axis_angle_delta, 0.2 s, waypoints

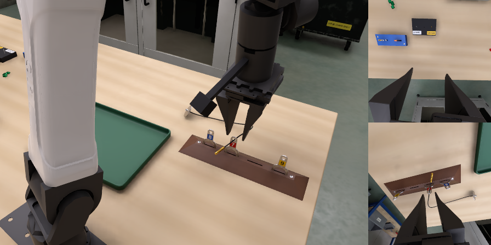R 346 -392 61, 12 -1 -99, -10 100 -2, 25. L 398 296 113, -5 -1 -100, 3 100 -1, 75. Camera -46 -552 396, 65 44 -62, 59 -81 5

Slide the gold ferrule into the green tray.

right position: -0.9 0.2 0.6; rotation: 0.06 -0.28 -0.96 6.0; gripper: 2.5
left position: 0.0 0.0 0.0
